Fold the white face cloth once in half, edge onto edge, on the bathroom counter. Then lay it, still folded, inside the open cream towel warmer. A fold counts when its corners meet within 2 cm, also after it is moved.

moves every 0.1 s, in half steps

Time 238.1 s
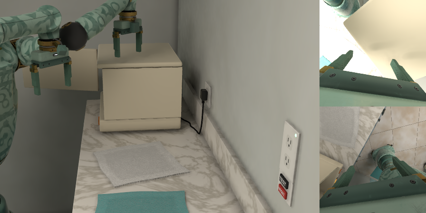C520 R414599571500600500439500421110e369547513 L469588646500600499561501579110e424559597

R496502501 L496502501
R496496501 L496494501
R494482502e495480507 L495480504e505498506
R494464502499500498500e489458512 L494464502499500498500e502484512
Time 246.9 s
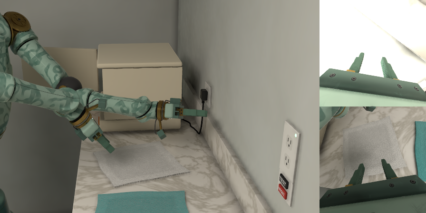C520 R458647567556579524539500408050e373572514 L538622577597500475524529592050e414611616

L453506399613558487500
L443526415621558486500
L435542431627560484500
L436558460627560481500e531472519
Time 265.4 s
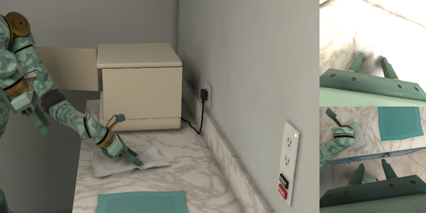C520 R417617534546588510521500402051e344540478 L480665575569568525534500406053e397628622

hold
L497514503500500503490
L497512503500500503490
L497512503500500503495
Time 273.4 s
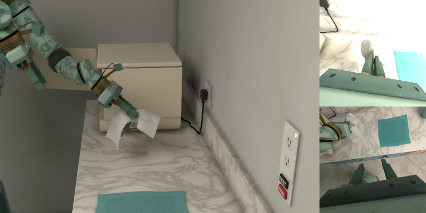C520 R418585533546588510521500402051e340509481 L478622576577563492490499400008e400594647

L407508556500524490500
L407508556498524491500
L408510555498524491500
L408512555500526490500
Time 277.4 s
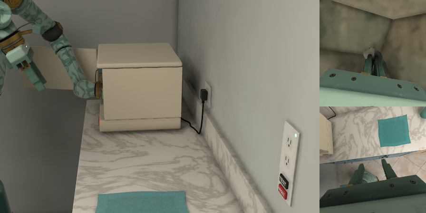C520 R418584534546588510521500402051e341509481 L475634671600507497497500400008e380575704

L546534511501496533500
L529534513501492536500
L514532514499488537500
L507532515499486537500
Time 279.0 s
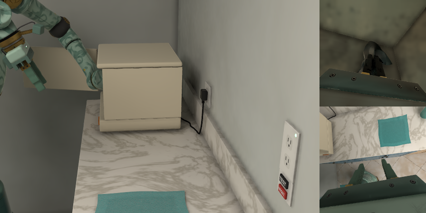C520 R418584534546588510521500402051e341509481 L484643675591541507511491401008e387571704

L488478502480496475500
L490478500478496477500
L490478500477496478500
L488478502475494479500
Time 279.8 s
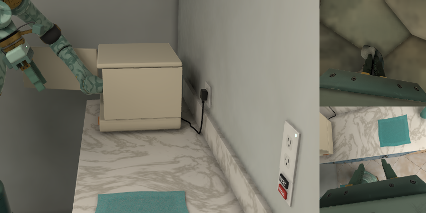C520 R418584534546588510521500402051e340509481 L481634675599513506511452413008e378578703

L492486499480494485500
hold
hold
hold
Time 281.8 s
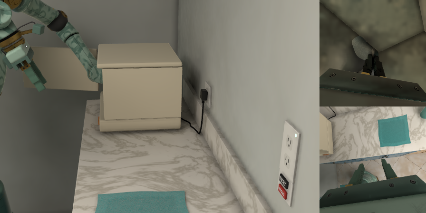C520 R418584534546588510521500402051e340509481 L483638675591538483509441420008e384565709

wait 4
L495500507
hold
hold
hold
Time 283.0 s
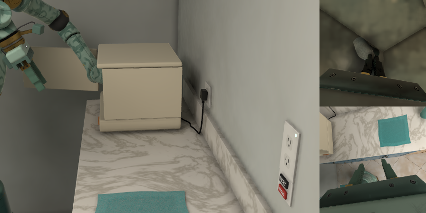C520 R417584534546588510521500402051e340509481 L483639675590542489511453413008e386564708

L497514513536496506500
L497514513536496506500
L496512511535496508500
L496512511532496507500
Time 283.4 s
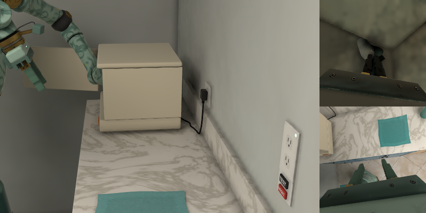C520 R418584534546588510521500402051e341509481 L483642677588547504515480403007e390565706

L496508508521498503500
L494504505508498501500
hold
L495500504
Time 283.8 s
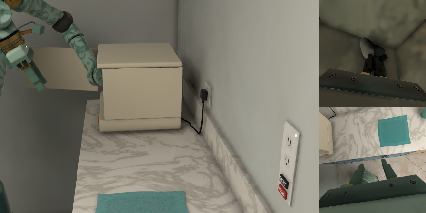C520 R417584534546588510521500402051e341509481 L483643677587548509516489402007e391565705

hold
L495502504503500500500
L490504503506500501500
L483506504508500504500
L478510502509500505500
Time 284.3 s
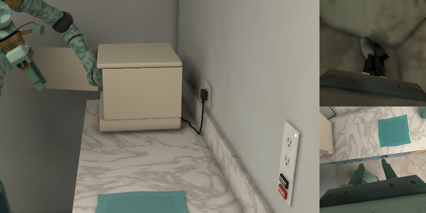C520 R418584534546588510521500402051e340509481 L482644677586549511516492402007e391565705

L478514502509502505500
L478516502509502505500
L480516501508502504500
L486512501507500502500
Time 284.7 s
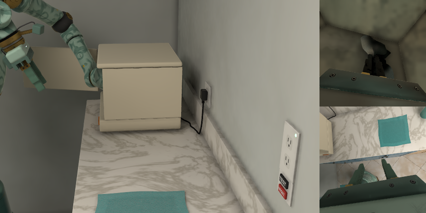C520 R417584534546588510521500402051e340509481 L479646677585551512515499401007e390566705

hold
hold
hold
hold
L493508504498500501506
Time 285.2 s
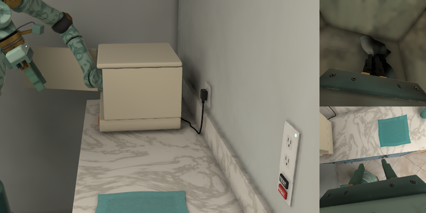C520 R417584534546588510521500402051e341509481 L479646677585550513515501401008e390567705

L493510504
L493510504498500501510
L491510505500500503505
L493506504
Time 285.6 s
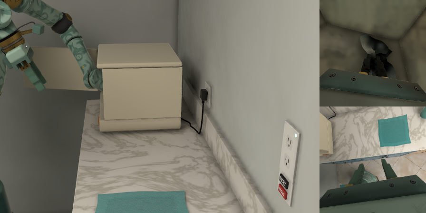C520 R417584534546588510521500402051e341509481 L478647677585551513515500401014e390567705

L494508502500500500506
L494508502500498500516
L493508504
L494508502498500501515
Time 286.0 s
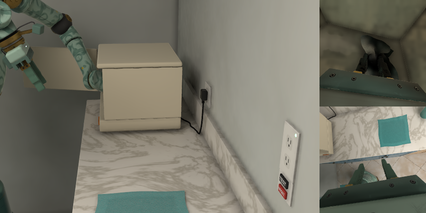C520 R417584534546588510521500402051e340509481 L478648677585551514515500401043e390568704

L493510501
L493508501498500501516
L493508501
hold
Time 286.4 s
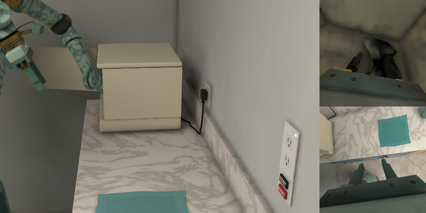C520 R417584534546588510521500402051e341509481 L477648677585550513515499401060e389568704

hold
L493508501501500502518
hold
hold
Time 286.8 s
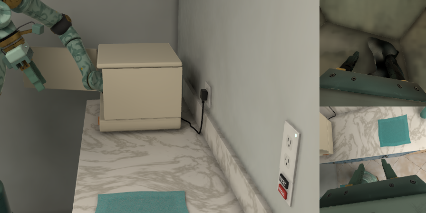C520 R417584534546588510521500402051e340509481 L477648677586550513515500401078e389568704

L494508502
L494508502501500504518
hold
hold
L494508502
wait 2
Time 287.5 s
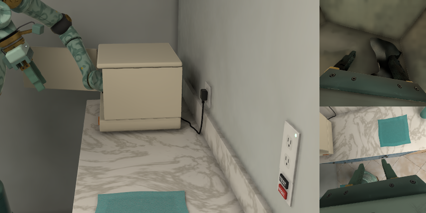C520 R417584534546588510521500402051e340509481 L477648677585551513516499401095e389568705

L493508501
hold
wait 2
L487486500505500488500
L475472498508500475500
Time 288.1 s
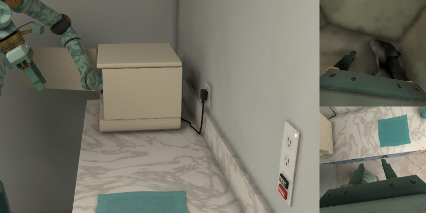C520 R417584534546588510521500402051e340509481 L476647677587548514516500401096e388568705

L465464498509498470500
L453464497506498469500
L438468494504500471500
L427476493504502476500
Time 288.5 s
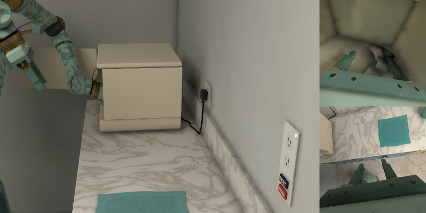C520 R417584534546588510521500402051e340509481 L465639675595526516516501401096e381571707

L421484490501504486500
L419488487501504494500
L419492487500506500500
L425496487500508503500
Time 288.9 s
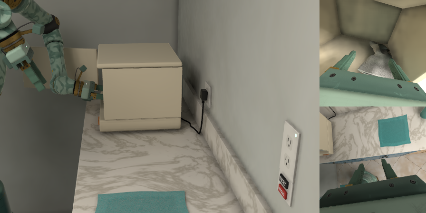C520 R417584534546588510521500402051e341509481 L448637672596524512512501401096e374569710

L452500493
L480502498
hold
hold
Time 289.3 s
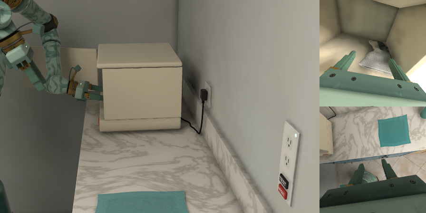C520 R418584534546588510521500402051e340509481 L444637671596524511511501401096e372569711

hold
L497500503
L512504495498502504489
L536514484496504514500
L555520478497506521485
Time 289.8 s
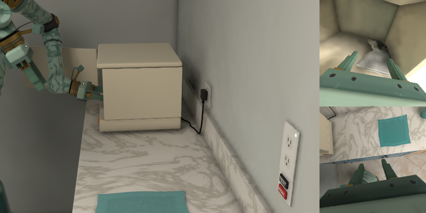C520 R417584534546588510521500402051e340509481 L447638670596527509510501400085e375568711

L558520483498506525500
L556520493499504527492
L547522500497502528500
L536524506499500530500
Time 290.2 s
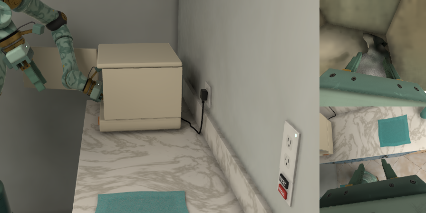C520 R418584534546588510521500402051e341509481 L461643666588547505506500400062e384565709

L525526508499500530500
L515522506499500524500
L504512505
hold
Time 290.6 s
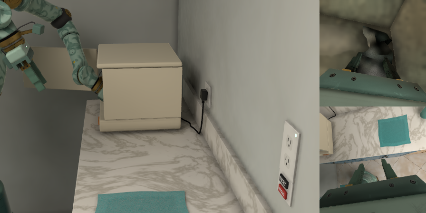C520 R418584534546588510521500402051e340509481 L465647667580560505506500400062e388562708

hold
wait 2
L497502503
L496508501
L494512499
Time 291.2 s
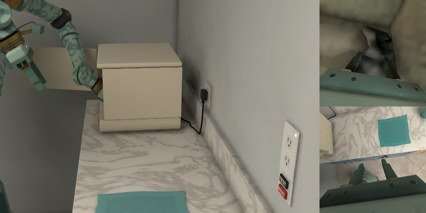C520 R418584534546588510521500402051e340509481 L465647667580560505506500400062e388563708

L495514497498498501500
L496514498
hold
L487506503500500500500
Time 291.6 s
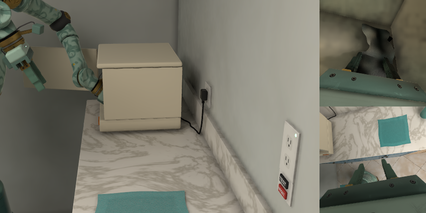C520 R417584534546588510521500402051e341509481 L465649666580560505507500400062e388565707

L471506506
L457508507
L450508508
L448506509
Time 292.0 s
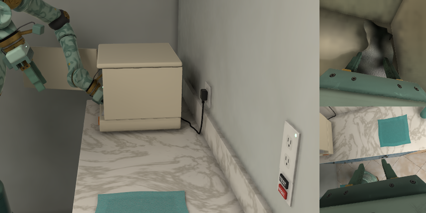C520 R417584533546588510521500402051e340509481 L459649666580560505507500400062e386564709

L449506511
L452508511
L452508511
L451506510
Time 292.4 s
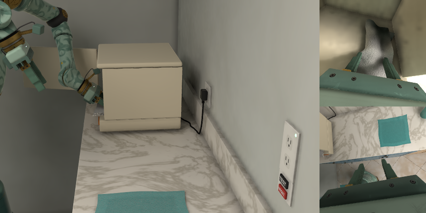C520 R418584534546588510521500402051e341509481 L450649668580559505507500400062e383562711

L448506509
L456508510
L475508508
hold
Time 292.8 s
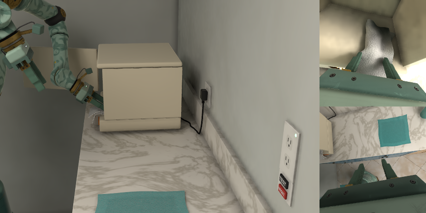C520 R417584534546588510521500402051e341509481 L443649669580559505507500400062e381561712

hold
hold
L491506505
hold
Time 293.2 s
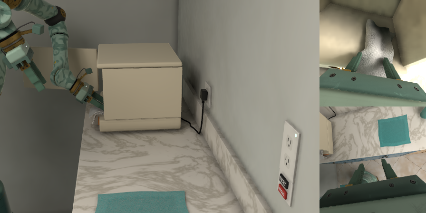C520 R417584534546588510521500402051e341509481 L443649669580559505507500400062e381561712

hold
hold
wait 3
L497478505500498487500
L496456508501498473500
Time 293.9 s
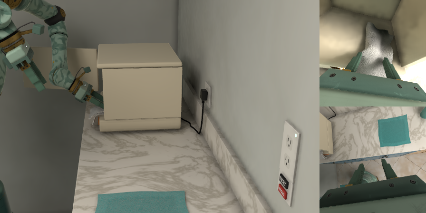C520 R418584534546588510521500402051e340509481 L442646669584554506507499400062e381561713

L499452511503496466500
L500458513505494465500
L502466512503494463500
L502474512503494466500
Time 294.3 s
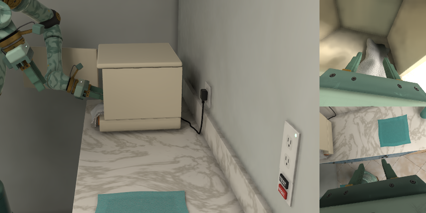C520 R417584534546588510521500402051e340509481 L443638671593534510510500401062e375565713

L499484508502496477500
hold
hold
hold
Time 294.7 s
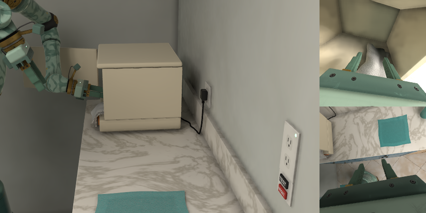C520 R418584534546588510521500402051e340509481 L443636672596525512512500401062e372567712

hold
hold
hold
hold
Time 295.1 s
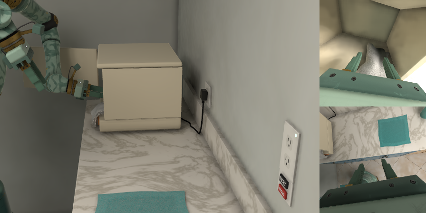C520 R418584534546588510521500402051e340509481 L443636672596525512512500401062e372568712

hold
hold
hold
hold
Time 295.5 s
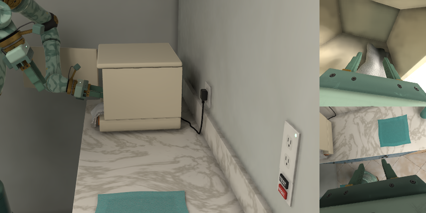C520 R418584534546588510521500402051e341509481 L443636671596525512512500401062e372568712

hold
Le491516492
L497502500e465528492
Le447536489
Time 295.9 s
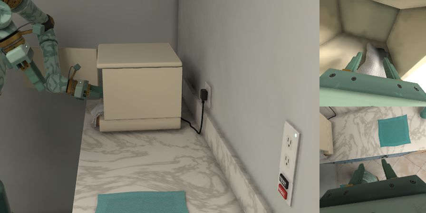C520 R418585534546588510521500402051e341509481 L444636671596525512512500401062e368569712

Le438540484
L495500504e437542477
Le439544470
L497502503e441546463
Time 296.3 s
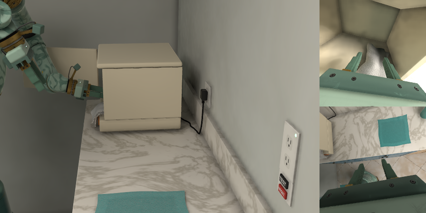C520 R418584534546588510521500402051e340509481 L444636671596525512512500401062e352576709

Le443548456
Le448548450
L497502503500500500500e474536462
L497502503
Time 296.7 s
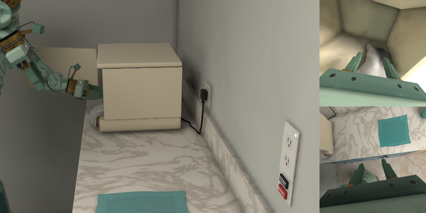C520 R417584534546588510521500402051e341509481 L444636671596525511512500401062e338582702

hold
hold
hold
L527504496507508502512
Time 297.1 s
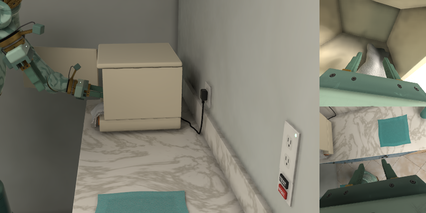C520 R417584534546588510521500402051e341509481 L444636671596526511511500401062e338582702

L559508490514516504524
L576512489518520506500
L575512487518520506512
L571510488515520506500
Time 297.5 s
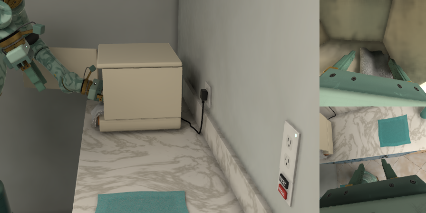C520 R418584534546588510521500402051e340509481 L461638668596528500496513401098e353583704

L571510488515520506512
L568510488516520507500
L566510489516520507500
L540506495511512504500
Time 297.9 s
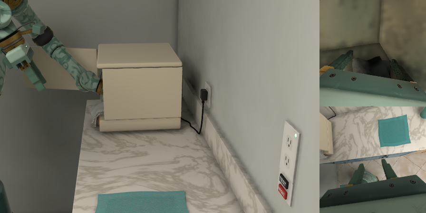C520 R418584534546588510521500402051e340509481 L476640665594533490481524405110e369581704

hold
L494502502
hold
L497504503498500501500
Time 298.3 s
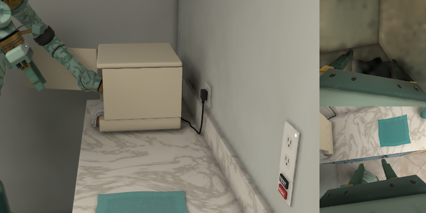C520 R417584534546588510521500402051e340509481 L476640665594533490481525405110e371580703

L504514505499498506500
L511522507500498510500
L515526509502496512500
L515524509500496510500
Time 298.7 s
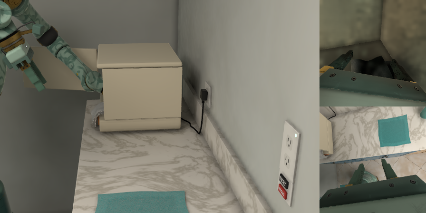C520 R417584534546588510521500402051e340509481 L480644666592539492481524405110e374580702

L507518505501498507500
L498510504
L494508502
hold
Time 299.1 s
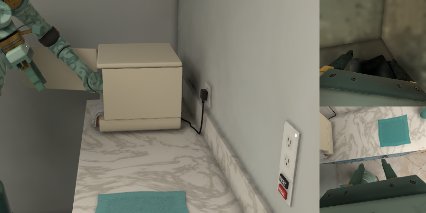C520 R417584534546588510521500402051e340509481 L480646666591541492481524405110e376581701

L496506501
L497508503
hold
hold
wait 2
